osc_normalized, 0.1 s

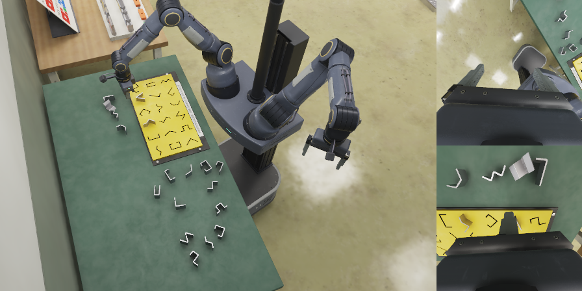R 463 -349 88, 0 0 -100, -17 -99 0, 0. L 151 500 387, 0 0 -100, 47 -88 0, 110. Base. Camera 871 778 1457, -36 -41 -84, -80 60 6

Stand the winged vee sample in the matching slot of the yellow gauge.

[0.001, -0.005, -0.004, -0.001, 0.001, 0.014, 0.27, 0.009, -0.004, -0.009, 0.000, 0.000, 0.000, -0.27, 0.000, 0.000, 0.000]
